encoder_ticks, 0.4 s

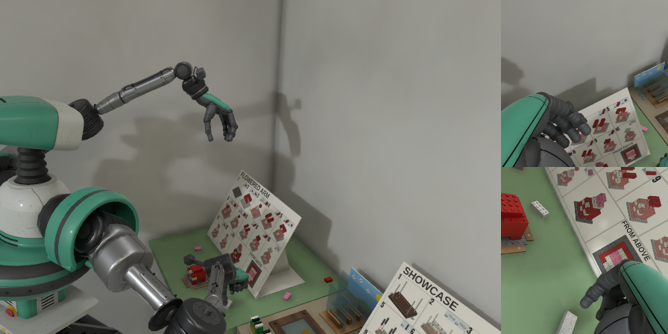R joints -33 70 12 127 41 -43 33, 391 -316 39, 2 2 -100, 99 17 3, 22, tips 14 21 125, 15 72 126, 6 43 74, -10 40 66, -21 39 60. L joints 125 -11 -81 35 111 -79 26, 510 -197 499, -27 -22 -94, -82 57 11, 45, tips 15 -17 124, 21 -77 125, 4 -77 125, -13 -77 122, -28 -80 109. Torso joints 266. Base. Camera -427 -862 878, 79 47 -38, 52 -85 3
1671,2850,2180,3496,2511,1562,2419,22,14,21,125,15,72,126,6,43,74,-10,40,66,-21,39,60,3468,1918,1123,2451,3316,1152,2344,45,15,-17,124,21,-77,125,4,-77,125,-13,-77,122,-28,-80,109,266,0,0,2048

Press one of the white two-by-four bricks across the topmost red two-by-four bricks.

1695,2851,2148,3487,2506,1565,2424,22,15,21,125,14,72,126,6,43,74,-10,40,66,-21,39,60,3467,1917,1123,2449,3316,1152,2342,45,15,-17,124,21,-78,125,4,-77,125,-13,-77,122,-28,-79,109,267,0,0,2048
